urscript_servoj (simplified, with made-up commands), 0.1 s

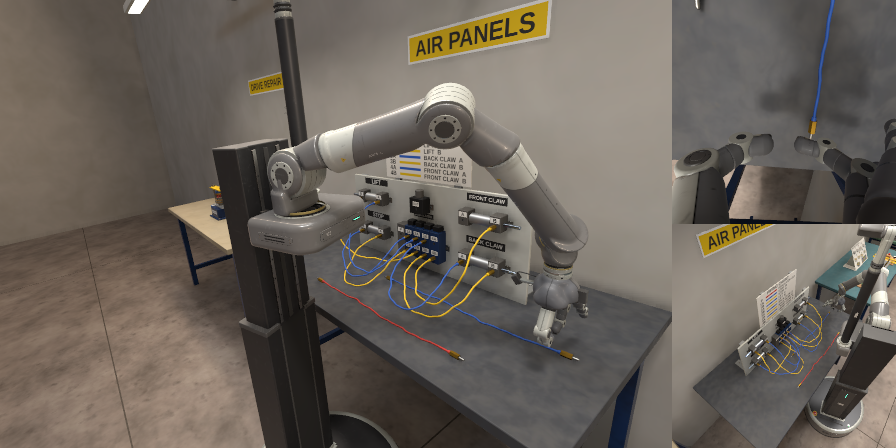R joints -4 69 26 82 -51 43 -40, 632 242 93, 1 3 -100, 23 97 3, 24, tips 0 -25 158, 30 125 157, 0 23 160, -30 125 156. Torso joints 984. Base. Camera 689 -680 701, -58 75 -31, 81 58 -10
servoj([-0.0785, 1.1994, 0.4595, 1.4348, -0.8961, 0.7517, -0.6898])
rq_move(215)
set_thumb([0.000, -0.025, 0.158])
set_index([0.030, 0.125, 0.157])
set_middle([0.000, 0.023, 0.160])
set_ring([-0.030, 0.125, 0.156])
set_torso([0.984])
set_base([0.000, 0.000, 0.0000])

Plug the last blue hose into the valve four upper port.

servoj([-0.1775, 1.2757, 0.4561, 1.2715, -0.8917, 0.8489, -0.7148])
set_index([0.030, 0.125, 0.156])
